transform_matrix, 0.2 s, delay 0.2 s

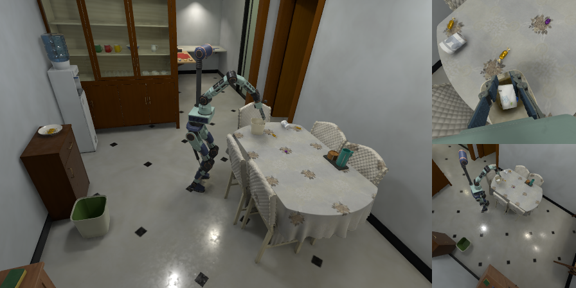R 636 149 965, 48 -5 -88, -2 -100 4, 33. Base. Camera 545 -2100 2031, -15 82 -55, 98 21 6
matrix: 0.876 -0.018 0.482 0.636 0.004 -0.999 -0.045 0.149 0.482 0.041 -0.875 0.965; gripper: 0.033
base: 0.000 0.000 0.000

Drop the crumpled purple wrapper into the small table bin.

matrix: 0.816 -0.206 0.540 0.707 -0.157 -0.978 -0.135 0.060 0.556 0.026 -0.831 0.935; gripper: 0.041
